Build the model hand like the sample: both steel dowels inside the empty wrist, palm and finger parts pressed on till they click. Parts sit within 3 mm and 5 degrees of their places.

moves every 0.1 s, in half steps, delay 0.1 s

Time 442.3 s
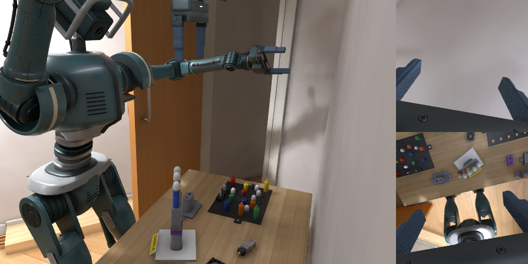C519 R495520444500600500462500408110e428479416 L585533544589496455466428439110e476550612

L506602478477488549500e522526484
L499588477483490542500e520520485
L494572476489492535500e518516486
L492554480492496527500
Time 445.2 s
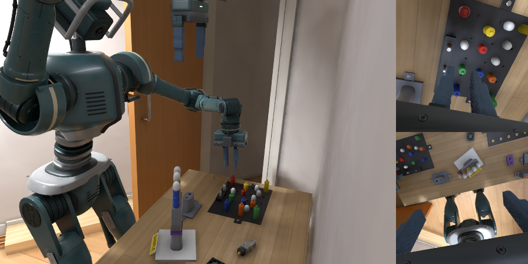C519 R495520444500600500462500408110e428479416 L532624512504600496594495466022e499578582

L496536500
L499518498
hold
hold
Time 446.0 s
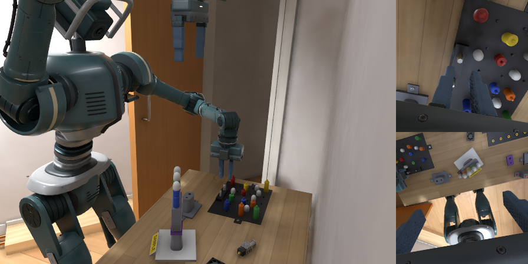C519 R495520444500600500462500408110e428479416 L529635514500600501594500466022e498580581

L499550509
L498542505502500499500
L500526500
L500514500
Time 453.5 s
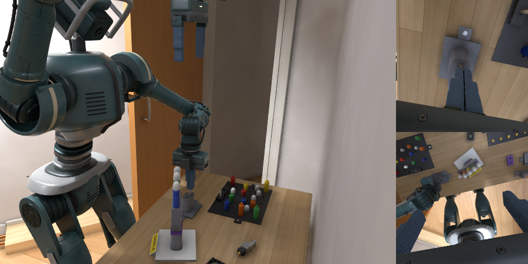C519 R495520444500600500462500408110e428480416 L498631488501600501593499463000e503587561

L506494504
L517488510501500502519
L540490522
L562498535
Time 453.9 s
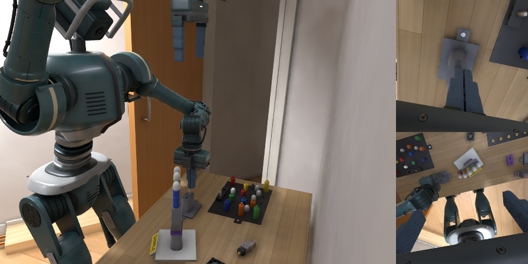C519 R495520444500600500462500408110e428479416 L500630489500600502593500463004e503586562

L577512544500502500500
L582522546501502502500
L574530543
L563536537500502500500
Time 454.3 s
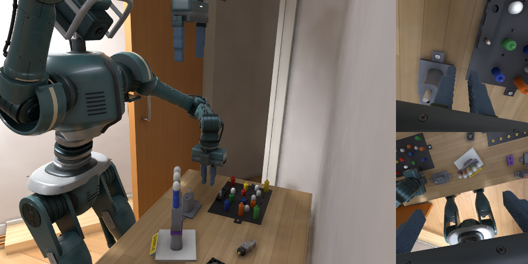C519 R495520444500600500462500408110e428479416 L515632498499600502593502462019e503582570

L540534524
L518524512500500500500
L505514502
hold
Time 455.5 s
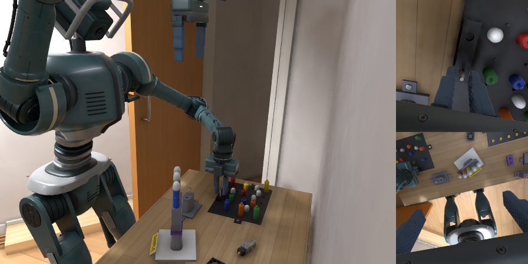C519 R495520444500600500462500408110e428479416 L525645504499600502592501462019e501583573

hold
L500500500500500500481
hold
hold
hold
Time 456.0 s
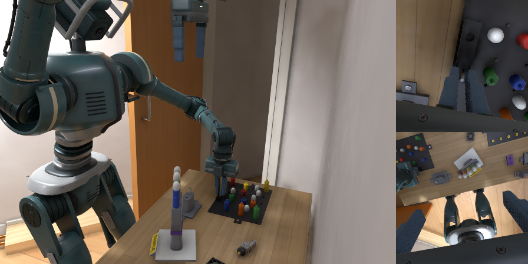C519 R495520444500600500462500408110e428479416 L525645504499600502592501462007e500583573

hold
hold
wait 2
L500488500
L500474500
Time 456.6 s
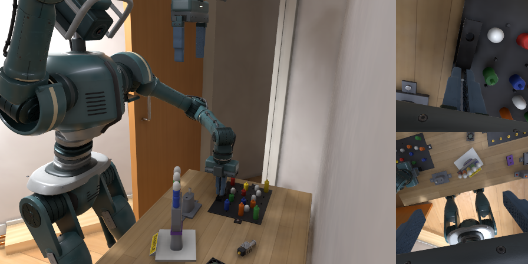C519 R495520444500600500462500408110e428479416 L525645504499600502592501462005e500583573

L500452500
L494434496
L475430482500498500500
L453436465
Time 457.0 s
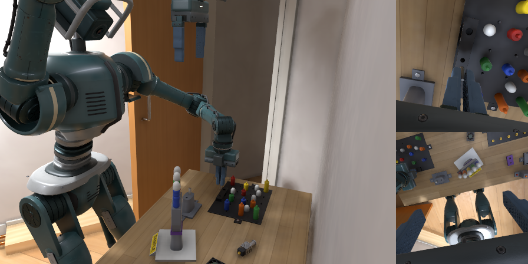C519 R495520444500600500462500408110e428479416 L524633503500600501592501462005e502580574

L438450455
L429464449
L424478447e513508447
L426492447500498500500e518494445
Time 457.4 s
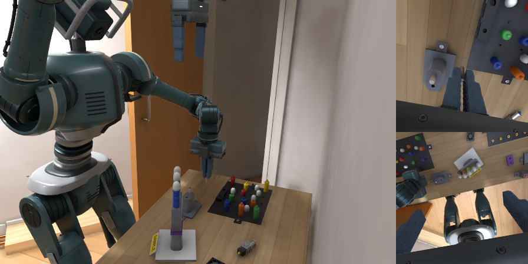C519 R495520444500600500462500408110e428479416 L510623492500600501593501463005e505580566

L432508451e513500447
L444522460
L464528476501500502500
L485524489
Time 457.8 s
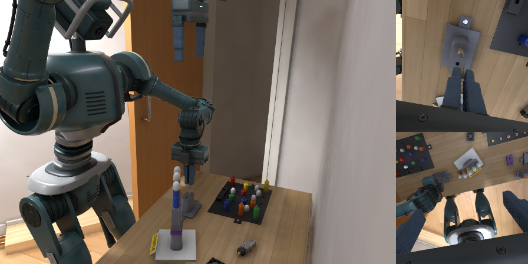C519 R495520444500600500462500408110e428479416 L496625483500600502593501463005e507582555

L497514497
hold
hold
hold
L500512500
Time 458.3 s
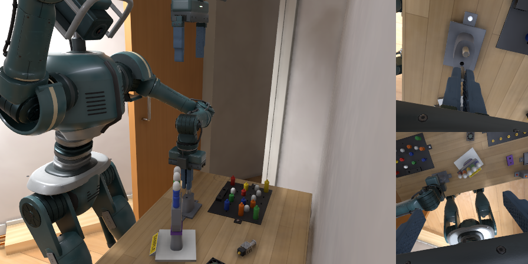C519 R495520444500600500462500408110e428479416 L495628482500600502593501463005e506584554

L500522500
L500522500
L500520500
L500520500
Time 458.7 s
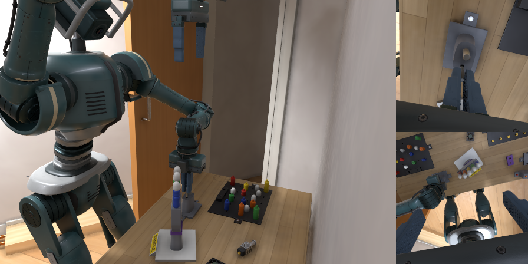C519 R495520444500600500462500408110e428479416 L495631482500600502593501463005e505585554

L500522500
L501528502
L499532503
L499528503
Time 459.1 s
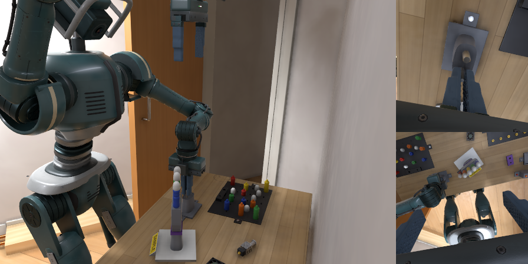C519 R495520445500600500462500408110e428479416 L495634482500600502593501463006e505586554

hold
hold
hold
L501514502
L500506500501500502510
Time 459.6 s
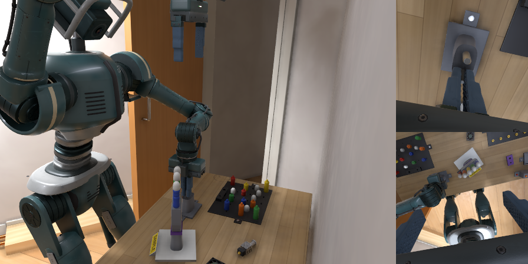C519 R495520444500600500462500408110e428479416 L495635482500600502593500463005e505586555

L500504500
hold
hold
L500494500
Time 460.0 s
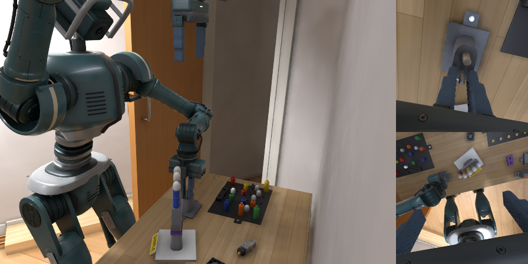C519 R495520444500600500462500408110e428479416 L495635482499600502593501463015e504586555

L500476500
L503458501500500500485
L503466501
hold
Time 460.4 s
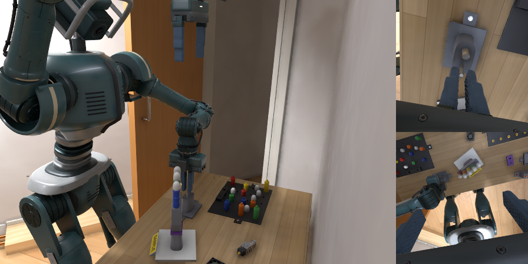C519 R495520444500600500462500408110e428479416 L495629482499600502593501463006e506585554

L500504500
L500512500
L500516500
L501516502
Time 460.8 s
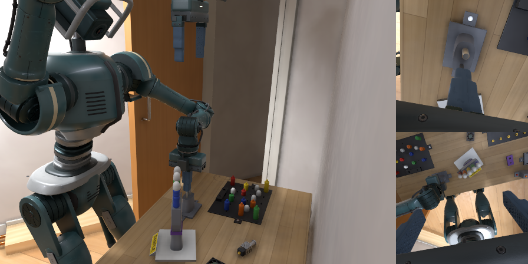C519 R495520444500600500462500408110e428479416 L495630482499600502593501463000e506584554

L499522503
L499530503
L498538505
L498542505
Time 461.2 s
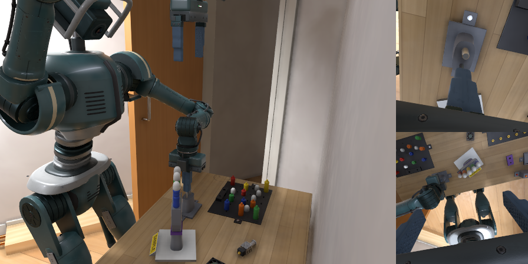C519 R495520445500600500462500408110e428479416 L495630482500600501593500463000e505585554

hold
L500536504
hold
hold
L506512508501500502500
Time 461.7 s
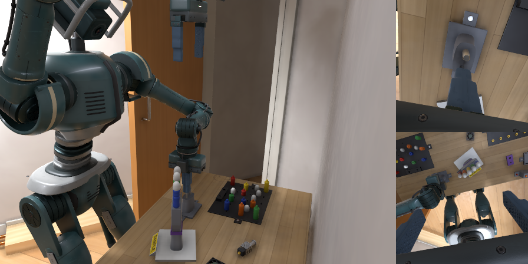C519 R495520445500600500462500408110e428479416 L495631482500600501593500463000e505585555

L516492517500500500530
L534484536
L548484552
L559494564500502500500
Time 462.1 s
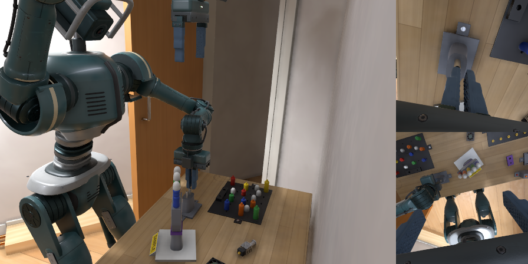C519 R495520444500600500462500408110e428479416 L500629488500600501593500463012e505583559

L565500573
L568504574
L565508573
L567510572
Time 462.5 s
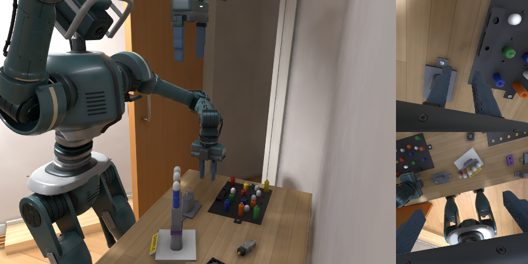C519 R495520444500600500462500408110e428479416 L514629503499600501593501462030e503577575

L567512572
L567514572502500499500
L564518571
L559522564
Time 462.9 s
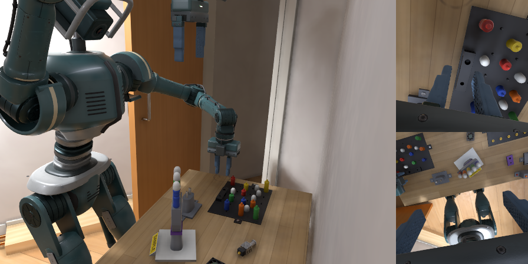C519 R495520444500600500462500408110e428479416 L529632520499600501593501462030e499572586

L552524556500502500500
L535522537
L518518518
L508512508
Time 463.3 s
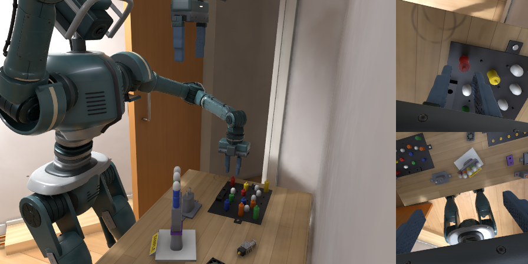C519 R495520444500600500462500408110e428479416 L538637530499600501592502461030e496571590

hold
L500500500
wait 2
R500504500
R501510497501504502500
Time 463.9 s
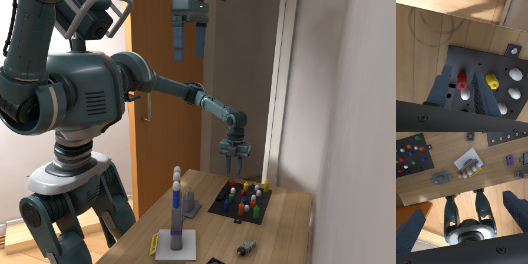C519 R495520444500600500462500408110e428479416 L539638531499600501592501461030e496571590

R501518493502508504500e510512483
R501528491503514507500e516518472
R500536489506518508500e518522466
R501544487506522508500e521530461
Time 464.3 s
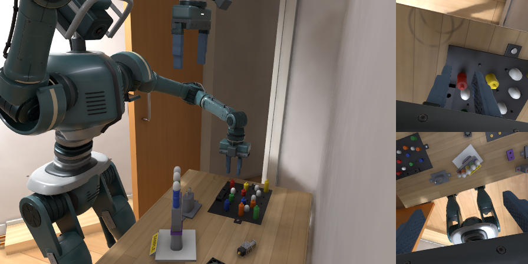C519 R495525443496600502454500411110e430481413 L539638531499600501592501461030e496571590

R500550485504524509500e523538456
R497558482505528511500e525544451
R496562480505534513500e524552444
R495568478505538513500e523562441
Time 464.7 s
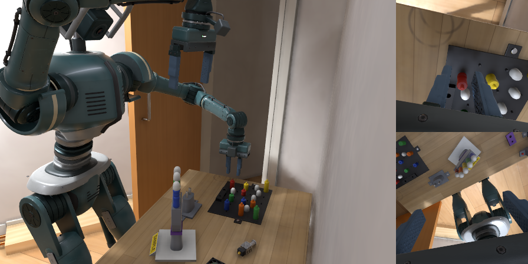C519 R495537439489599507438499422110e434489403 L539638531499600501592501461030e496571590

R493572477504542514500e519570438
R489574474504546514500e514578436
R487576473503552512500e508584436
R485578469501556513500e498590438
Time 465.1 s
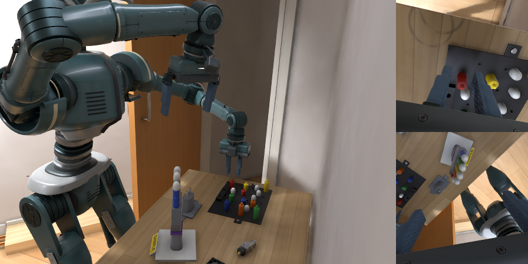C519 R493552434483597515416493447110e439505389 L539638531499600501592501461030e496571590

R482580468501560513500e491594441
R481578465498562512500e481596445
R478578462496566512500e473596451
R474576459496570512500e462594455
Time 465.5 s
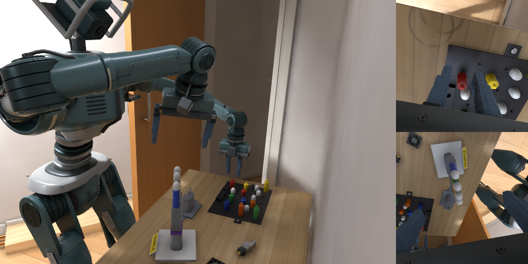C519 R489570427483596522402485490110e436525376 L539638531499600501592501461030e496571590

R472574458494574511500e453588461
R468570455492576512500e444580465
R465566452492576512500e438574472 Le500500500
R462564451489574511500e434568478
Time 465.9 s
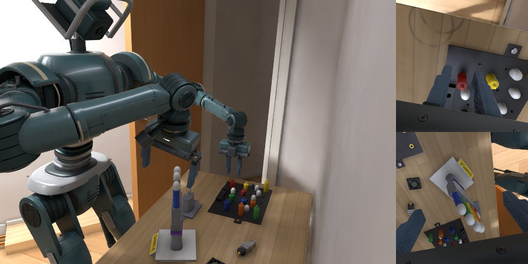C519 R483586417489596526414478545110e426545367 L539638531499600501592501461030e496571590

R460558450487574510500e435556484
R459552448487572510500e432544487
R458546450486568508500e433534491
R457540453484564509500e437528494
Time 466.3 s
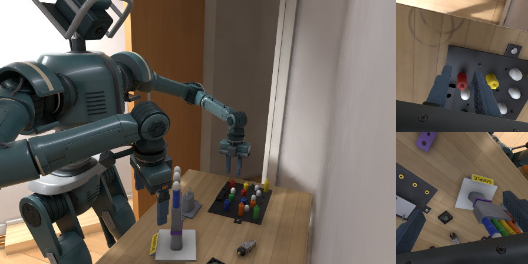C519 R474598405496598521453479586110e411557363 L539638531499600501592501461030e496571590

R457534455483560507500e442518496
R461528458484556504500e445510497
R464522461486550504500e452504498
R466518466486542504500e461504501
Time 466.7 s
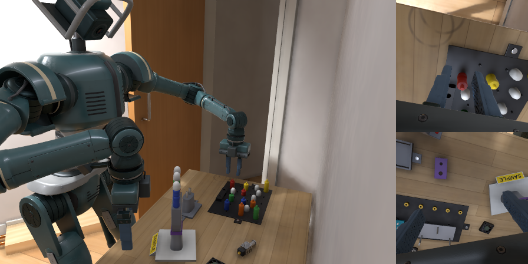C519 R465605396500599511496489599110e398562362 L538638531499600501592501461030e496571590

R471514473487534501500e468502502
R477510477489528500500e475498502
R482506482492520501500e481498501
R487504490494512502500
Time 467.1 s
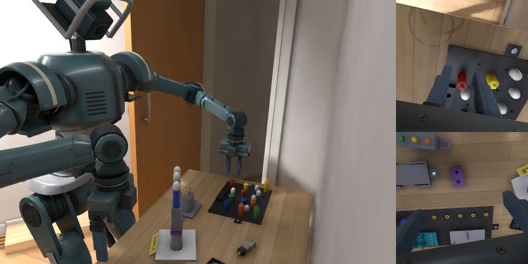C519 R459608390500600502521498598110e390562362 L539638531499600501592501461030e496571590

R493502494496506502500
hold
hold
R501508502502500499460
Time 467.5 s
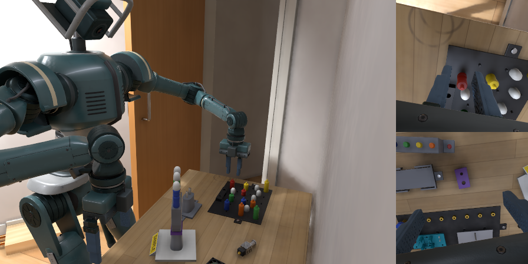C519 R458608389500600500525500597110e388561362 L539638531499600501592501461030e496571590

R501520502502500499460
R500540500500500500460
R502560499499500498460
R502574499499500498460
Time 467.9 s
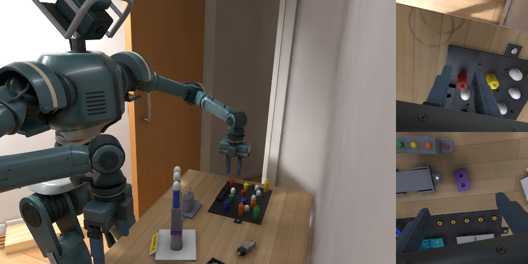C519 R458615389500600501525499597087e388563363 L539638531499600501592501461030e496571590

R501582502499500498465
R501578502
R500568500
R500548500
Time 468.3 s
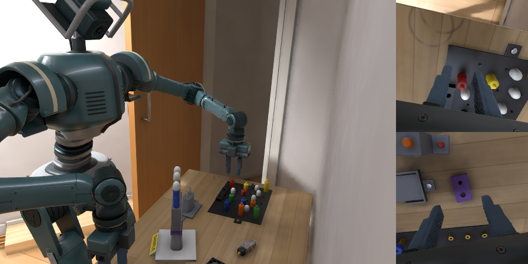C519 R458632389501600500525499597051e387568364 L539638531499600501592501461030e496571590

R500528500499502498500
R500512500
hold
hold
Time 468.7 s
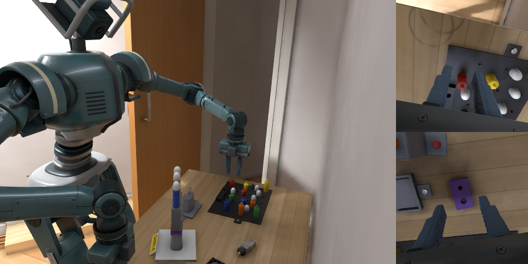C519 R458637389502600500526499596047e387570365 L539638531499600501592501461030e496571590

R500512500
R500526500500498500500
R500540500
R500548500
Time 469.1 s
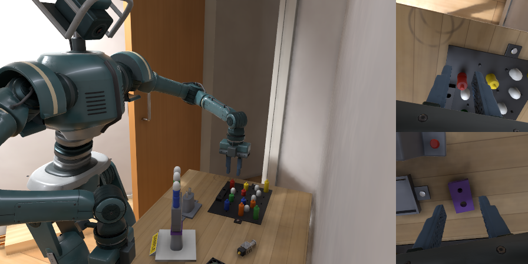C519 R458641389502600500525499597047e388571365 L539638531499600501592501461030e496571590

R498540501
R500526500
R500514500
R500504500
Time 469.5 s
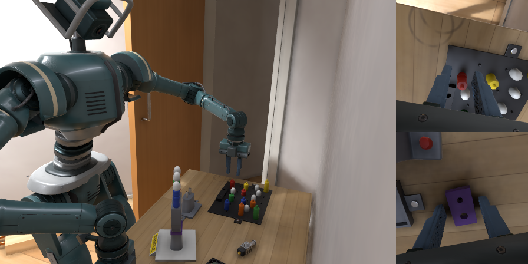C519 R458649389501600500525499597047e388575366 L539638531499600501592501461030e496571590

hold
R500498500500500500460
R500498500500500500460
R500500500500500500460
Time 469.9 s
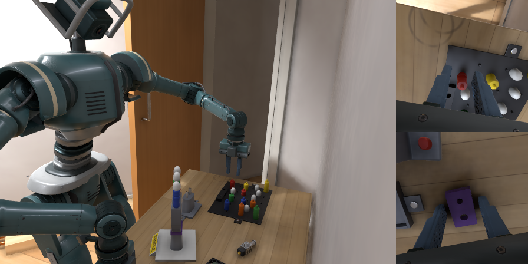C519 R458649389502600500525499597041e388575366 L539638531499600501592501461030e496571590

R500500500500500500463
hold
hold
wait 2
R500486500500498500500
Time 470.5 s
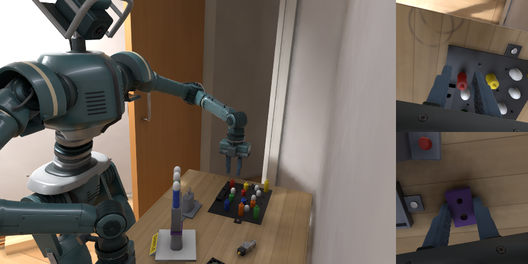C519 R458649389502600500525499597031e388575366 L539638531499600501592501461030e496571590

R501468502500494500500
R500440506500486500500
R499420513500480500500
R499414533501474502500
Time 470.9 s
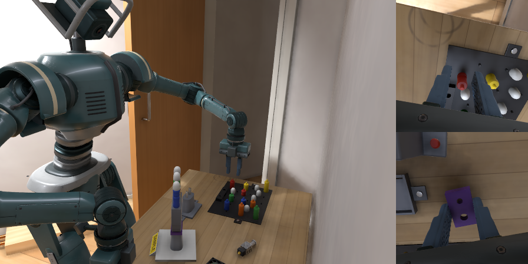C519 R458639390502600500518499598031e388572365 L539638531499600501592501461030e496571590

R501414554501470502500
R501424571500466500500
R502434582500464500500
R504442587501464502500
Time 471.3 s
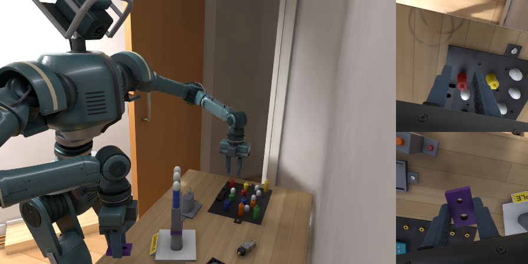C519 R458621403502600500494500600031e391569364 L539638531499600501592501461030e496571590

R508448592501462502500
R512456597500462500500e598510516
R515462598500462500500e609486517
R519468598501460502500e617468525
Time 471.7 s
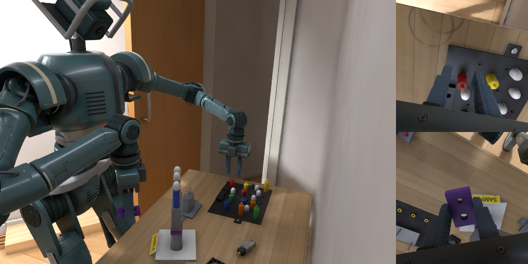C519 R460611423501600500466500594031e409573367 L538638531499600501592501461030e496571590

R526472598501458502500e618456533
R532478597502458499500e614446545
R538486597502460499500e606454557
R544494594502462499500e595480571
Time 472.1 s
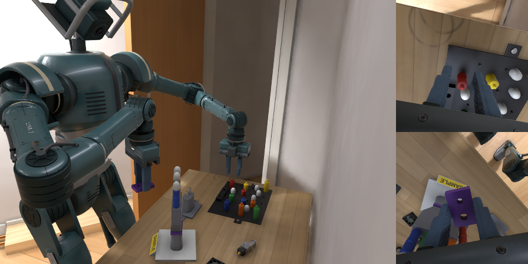C519 R466605445501600500438500578031e435564375 L539638531499600501592501461030e496571590

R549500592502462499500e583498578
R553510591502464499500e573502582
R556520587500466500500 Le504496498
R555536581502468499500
